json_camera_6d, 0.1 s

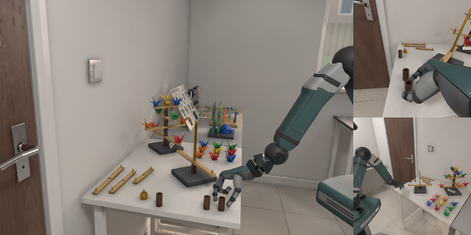R 152 275 899, -40 88 -25, -77 -17 62, 20, tips 15 23 125, 15 71 125, 6 44 74. Base. Camera 506, 3 -97 -23
{"arm": {"position": [0.152, 0.275, 0.899], "rotation": [-0.499, -0.441, -0.746, -0.769, -0.171, 0.616], "gripper": 0.020, "thumb": [0.015, 0.023, 0.125], "index": [0.015, 0.071, 0.125], "middle": [0.006, 0.044, 0.074]}, "base": [0.000, 0.000, 0.000]}

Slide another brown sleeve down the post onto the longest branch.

{"arm": {"position": [0.152, 0.278, 0.898], "rotation": [-0.500, -0.442, -0.745, -0.769, -0.170, 0.616], "gripper": 0.020, "thumb": [0.016, 0.023, 0.125], "index": [0.015, 0.070, 0.125], "middle": [0.006, 0.044, 0.074]}, "base": [0.000, 0.000, 0.000]}
